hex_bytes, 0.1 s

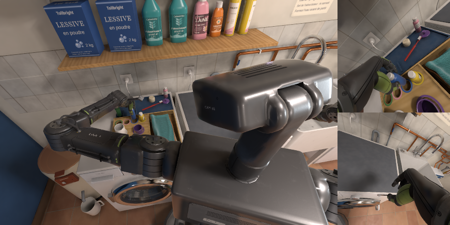R 526 575 471, -17 98 5, 25 -1 97, 13, tips 15 27 125, 15 67 126, 6 44 74, -9 40 66, -21 39 60. L -256 677 685, -1 100 2, 7 2 -100, 25, tips 14 -27 124, 24 -65 125, 6 -68 126, -10 -43 56, -22 -42 51. Base. Camera 788, -3 72 70, 100 5 0

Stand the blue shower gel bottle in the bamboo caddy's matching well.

800800800800800800DEF80080080080080080080080080080080080080080080080883581C800800800E58800800800800800800800800800800800800800800800800800800
